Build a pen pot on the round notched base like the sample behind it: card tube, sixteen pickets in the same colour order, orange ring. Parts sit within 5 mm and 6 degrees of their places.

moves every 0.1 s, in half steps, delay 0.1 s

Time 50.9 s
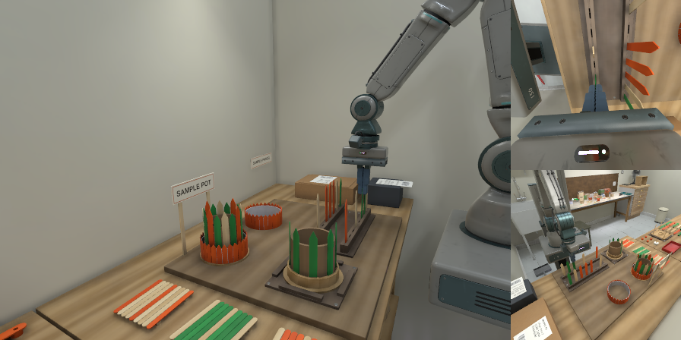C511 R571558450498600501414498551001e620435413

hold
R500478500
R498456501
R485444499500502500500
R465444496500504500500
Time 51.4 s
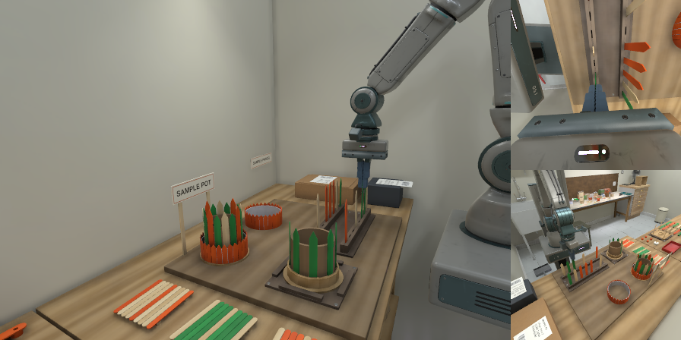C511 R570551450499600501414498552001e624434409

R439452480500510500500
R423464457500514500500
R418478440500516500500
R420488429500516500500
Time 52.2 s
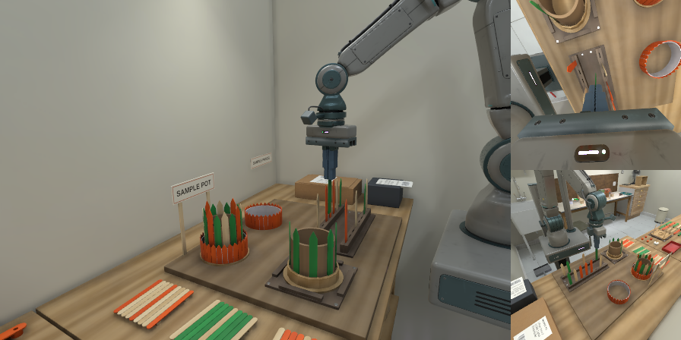C511 R539542425499600501428499569001e613436410

R429500418498516501500
R431504417500516500500
R433508416500518500500
R438514419499516503500
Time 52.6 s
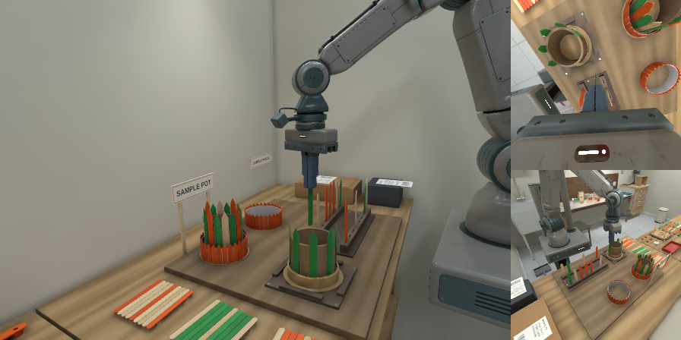C511 R524542407500600501437499577001e601440410

R454524435499512503500
R473532456
R489530478
R498524492
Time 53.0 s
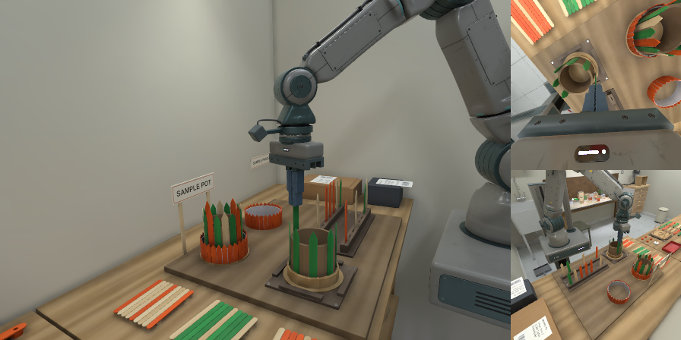C511 R517548397499600500441499581001e592443409

R502512499
hold
R501500502
hold
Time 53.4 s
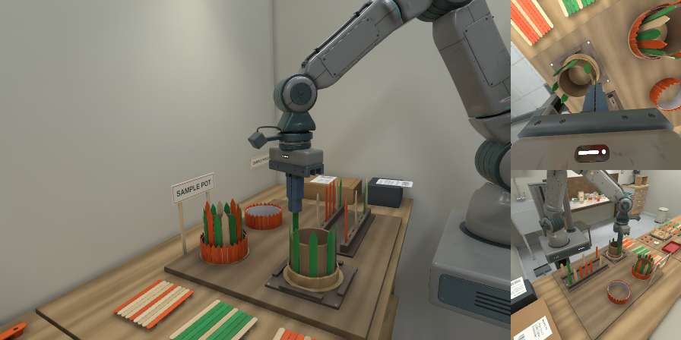C511 R518550397499600500441499581001e591444409

hold
hold
R503504497
R505508496
R503514497
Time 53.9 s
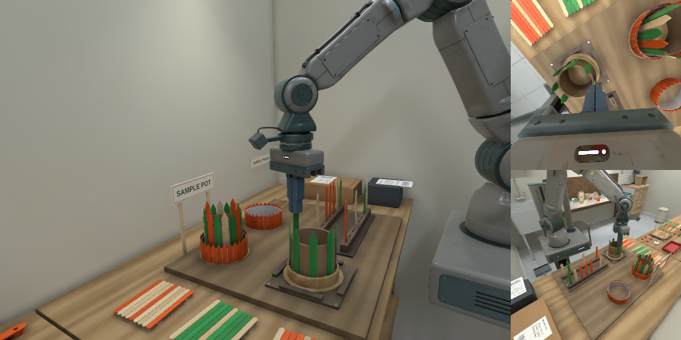C511 R518551396499600500441499581001e591444409

R502518499
R500522500
R500524500
R500522500
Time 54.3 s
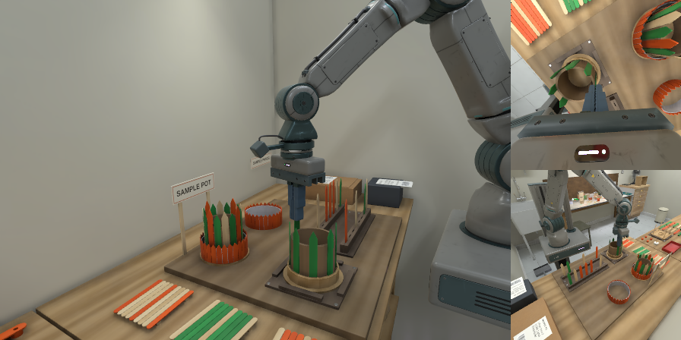C511 R518555396499600500441499581001e589445409

R500516500
hold
hold
hold
R500500500500502500517
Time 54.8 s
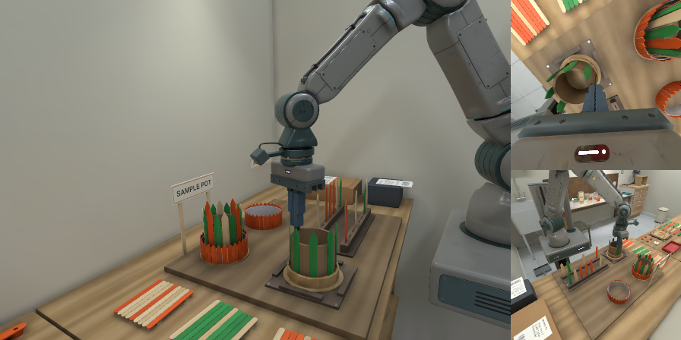C511 R518557396499600500441499581001e588445409

hold
R500500500500500500500
hold
hold
hold
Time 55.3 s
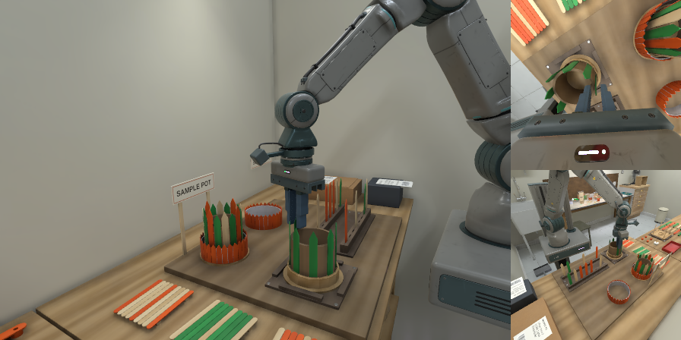C511 R518557396499600500441499581018e588445409

R502478499
R506456504
R526456527500496500500
R549470556500490500500
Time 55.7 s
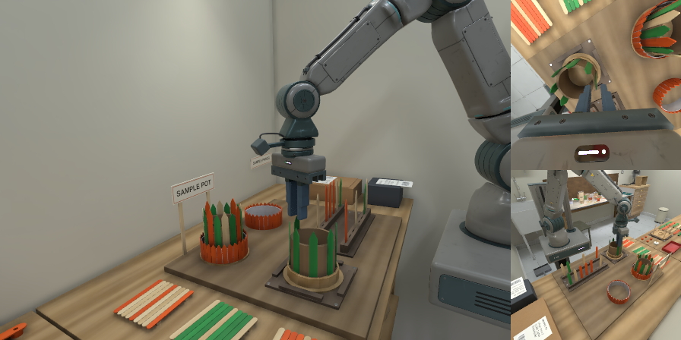C511 R520551398499600500440499580018e593443409

R568484573500488500500
R576492579500486500500
R576496580501484497500
R577496582501484497500
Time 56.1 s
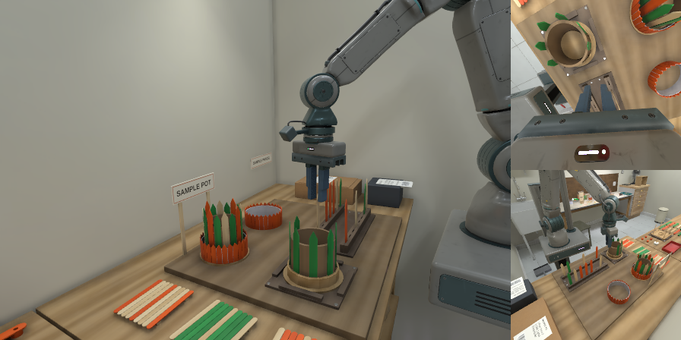C511 R536548415499600500432499573018e607438411

R576496580500484500500
R576496580500484500500
R576496580502484499500
R574498581502484499500
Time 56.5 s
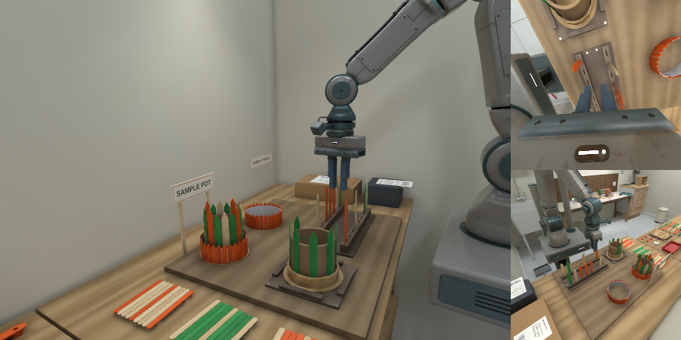C511 R552548432498600500424499565018e619435409

R576498579499486498500
R574502581499484498500
R574512579502484499500
R570522574502486499500
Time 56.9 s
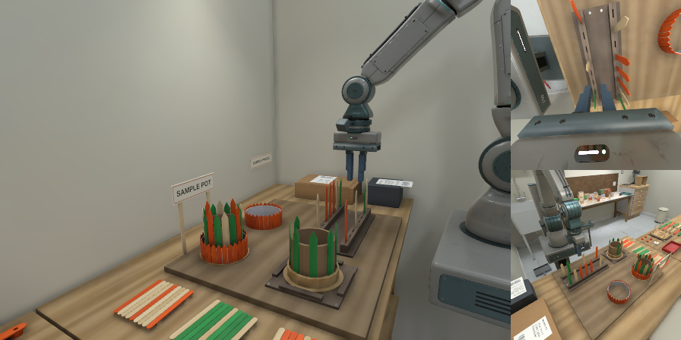C511 R568548449499600501417499556018e624434409

R551536553500490500500
R529546533500494500500
R513542515
R503528503502498499500
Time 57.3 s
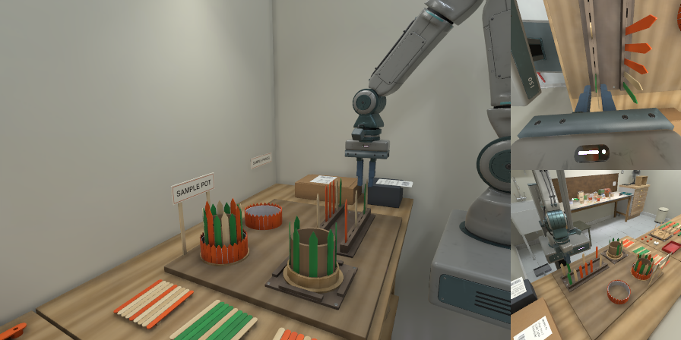C511 R576557458499600500414499552018e621435415

R500512500
hold
R500500500
hold
hold
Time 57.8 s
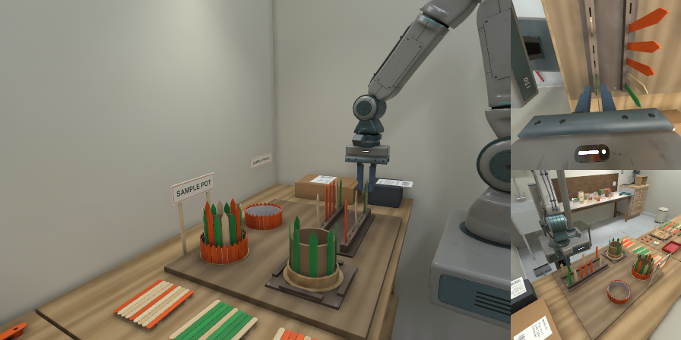C511 R576559458499600501414499551018e620435416

hold
R500500500500500500482
hold
hold
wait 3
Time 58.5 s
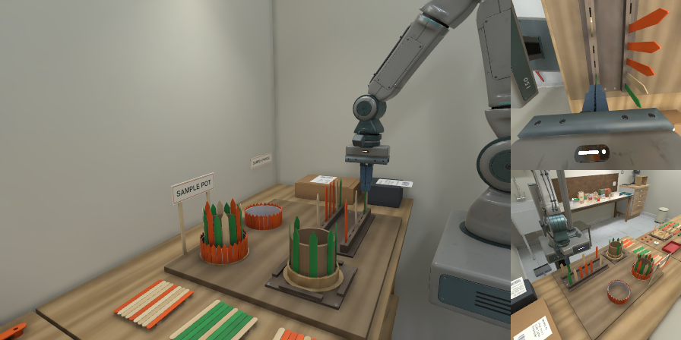C511 R576559458499600501414499551001e620435416

hold
hold
R500478500
R496458501
R482448497500492500500
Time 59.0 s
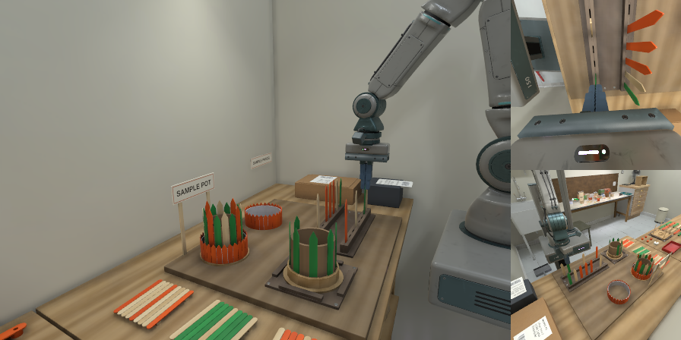C511 R576554458499600501414499551001e623435413

R462448491500482500500
R446452477500474500500
R440458463500468500500
R439466448500464500500
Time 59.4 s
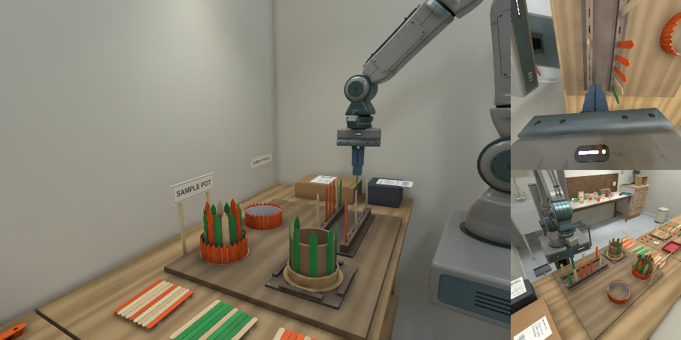C511 R566544453499600501406499535001e624434409

R443476441500464500500
R448482435500464500500
R450488430500464500500
R450490430498464501500
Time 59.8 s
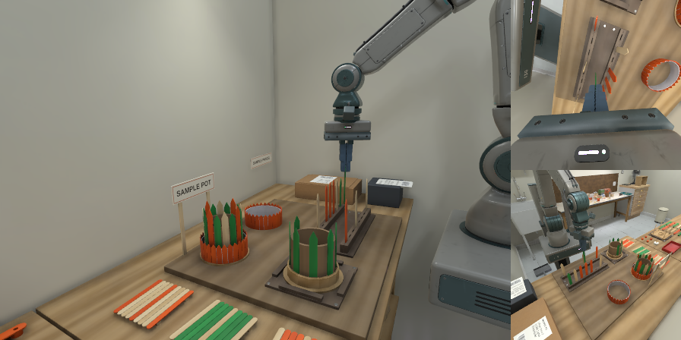C511 R554540439499600501400499509001e623434408

R452490429498464501500
R452490429500464500500
R451490427500464500500
R455494426498464501500
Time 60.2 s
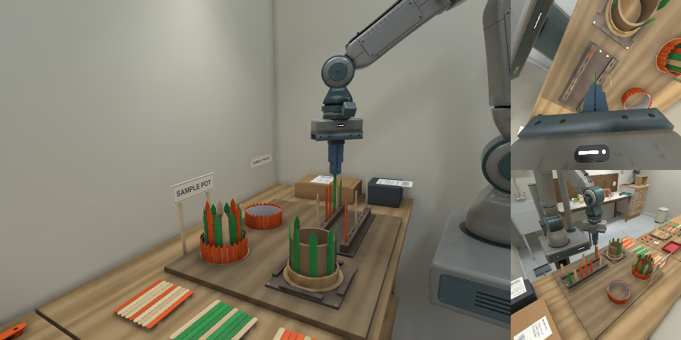C511 R543537423499600501402499482001e619435408

R459498425498466501500
R465504423500466500500
R472514421500464500500
R483526421498464501500
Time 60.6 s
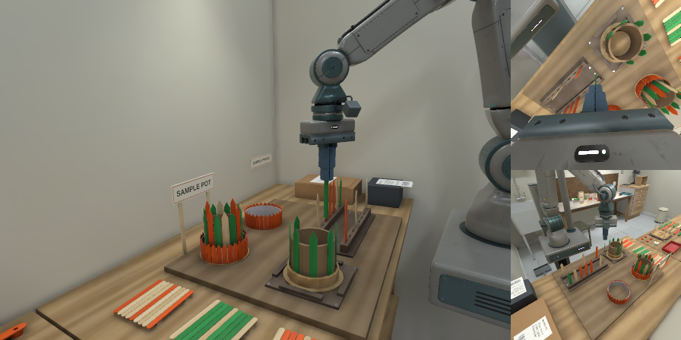C511 R536538407499600500410499456001e613436408

R494534428498466501500
R501542445500478500500
R502542466500490500500
R501536485
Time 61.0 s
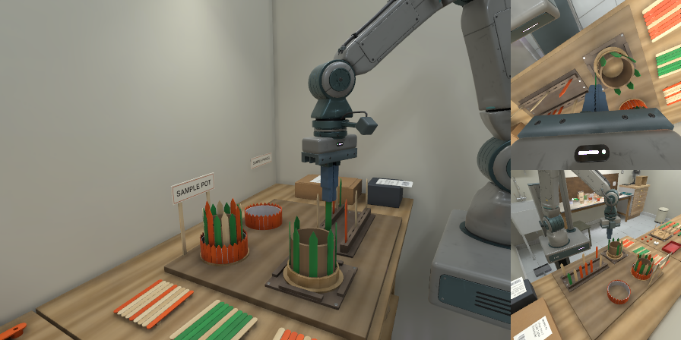C511 R535547394499600500419499442001e606438408

R501524496
R500512500
hold
hold
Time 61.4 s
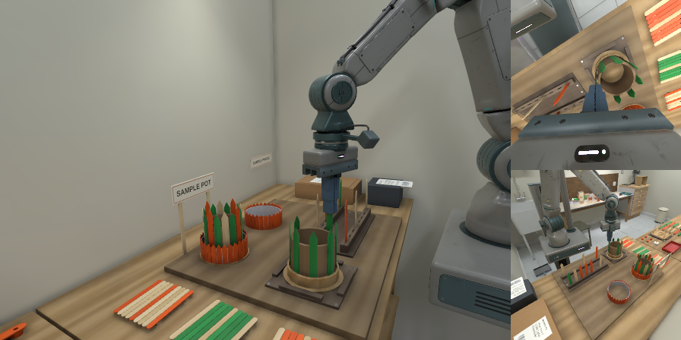C511 R535550394499600500419499442001e604438409

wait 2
R496502499500498500500
R493508498
R495514497
R499518498
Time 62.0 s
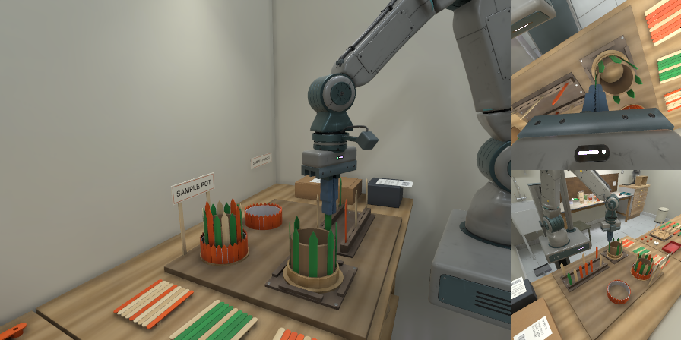C511 R534551394499600500419499441001e602439409

R500522500
R500524500
R500522500
R500514500
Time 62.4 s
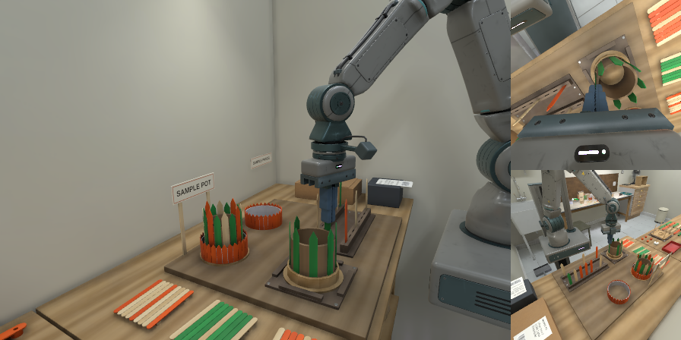C511 R534556393499600500419499441001e599440410

R500506500
R500502500
hold
hold
R500500500500500500517
